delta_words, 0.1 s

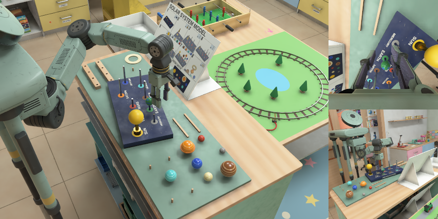R -15 900 1008, 0 100 0, -69 0 -72, 40. Base. Camera 1029, 0 69 73, 100 0 0

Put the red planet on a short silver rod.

R right 44 down 13 near 33 tipaway 0
